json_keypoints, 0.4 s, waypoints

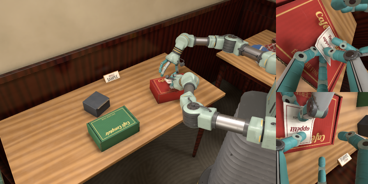R 673 -241 906, 26 49 -83, 86 26 43, 77, tips 0 -46 147, 40 23 146, -40 23 146. L 600 -214 875, 50 -55 -67, 44 -51 74, 0, tips 0 12 145, 6 0 146, -5 0 146. Base. Camera 345 884 1796, 31 -68 -67, -91 -42 0
{"right": {"points": [640.9, -300.0, 1005.9, 631.0, -253.5, 885.7, 714.3, -228.1, 927.3], "thumb": [0.0, -46.4, 146.6], "index": [40.3, 23.2, 146.4], "middle": [-39.8, 22.7, 146.2]}, "left": {"points": [540.9, -147.4, 954.9, 604.8, -218.8, 882.0, 596.1, -208.7, 867.1], "thumb": [0.0, 12.3, 144.8], "index": [5.9, -0.3, 145.9], "middle": [-4.9, 0.0, 146.0]}, "base": [0.0, 0.0, 0.000]}

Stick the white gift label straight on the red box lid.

{"right": {"points": [640.2, -300.0, 987.6, 630.3, -253.5, 867.1, 714.3, -228.2, 909.3], "thumb": [0.0, -47.0, 146.6], "index": [40.6, 23.3, 146.4], "middle": [-40.1, 22.9, 146.3]}, "left": {"points": [540.3, -147.6, 955.0, 604.7, -219.3, 882.6, 595.2, -208.4, 866.6], "thumb": [0.0, 5.5, 141.6], "index": [-8.4, 4.6, 137.4], "middle": [10.1, 6.0, 136.8]}}
